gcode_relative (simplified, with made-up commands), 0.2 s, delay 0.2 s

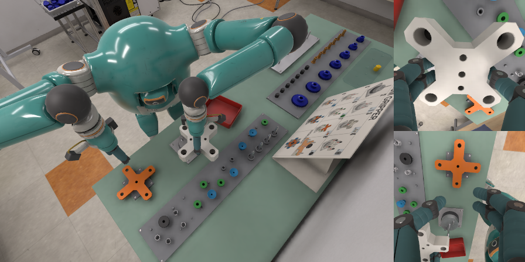R 395 -180 240, 0 -1 -100, -89 -46 1, 39, tips 0 -28 145, 12 28 147, -12 27 147. L 412 61 164, 1 0 -100, 91 -42 1, 67, tips 0 45 145, 12 -39 146, -12 -38 146. Base. Camera 703 -40 756, -47 16 -87, 40 91 -5

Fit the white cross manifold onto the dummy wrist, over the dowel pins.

T1 G91 G1 X7.4 Y-45.5 Z2.8 A0.7 B-0.1 C4.3 S39.1
T2 G91 G1 X-32.2 Y-18.9 Z-3.5 A0.0 B-0.2 C0.0 S52.1
